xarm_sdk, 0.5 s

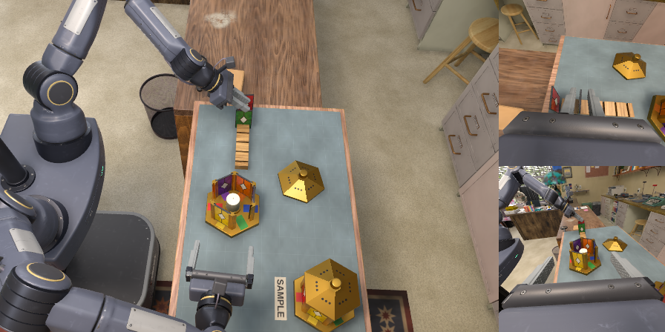R 553 -227 215, 8 96 -27, 100 -8 0, 110. L 594 266 132, 74 -1 -68, -1 -100 0, 22. Base. Camera 567 -553 1100, 4 53 -85, 100 2 6
right.set_servo_cartesian([552.9, -227.0, 215.1, 179.7, -74.2, 85.6])
right.set_gripper_position(847)
left.set_servo_cartesian([593.6, 266.3, 132.5, 179.9, -47.3, -0.6])
left.set_gripper_position(169)
base.move(0.0, 0.0, 0.0)

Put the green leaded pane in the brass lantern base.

right.set_servo_cartesian([552.9, -226.9, 215.2, 179.7, -74.2, 85.6])
left.set_servo_cartesian([593.1, 267.3, 113.2, 179.9, -47.3, -0.6])
base.move(0.1, 0.0, 0.0)
